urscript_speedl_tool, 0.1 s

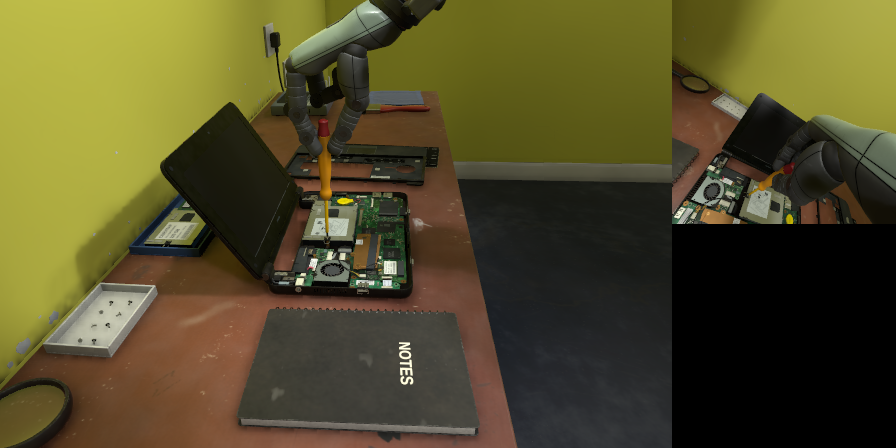R -20 197 566, -6 100 5, -96 -7 27, 3, tips 21 45 148, 30 67 150, 7 68 149, -14 52 67. Camera 359, -2 49 87, 100 4 0

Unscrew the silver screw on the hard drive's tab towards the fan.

speedl(in_tool([-0.004, -0.001, -0.005, 0.00, 0.09, -1.03]), a=5)
rq_move(255)
set_thumb([0.000, 0.000, 0.000])
set_index([0.000, 0.000, 0.000])
set_middle([0.000, 0.000, 0.000])
set_ring([0.000, 0.000, 0.000])
